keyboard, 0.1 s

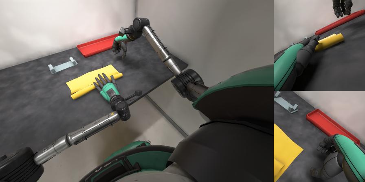R -90 367 534, -15 98 -11, -77 -5 64, 50, tips 15 15 124, 21 79 126, 4 79 125, -13 80 122, -28 82 110. L -120 470 337, -17 82 55, 61 53 -60, 29, tips 55 -104 74, 27 -144 97, 4 -154 102, -18 -145 97, -39 -127 80. Base. Camera 1298, 4 82 58, 100 -5 0

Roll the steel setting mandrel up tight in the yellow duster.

L> a8 w10 i1
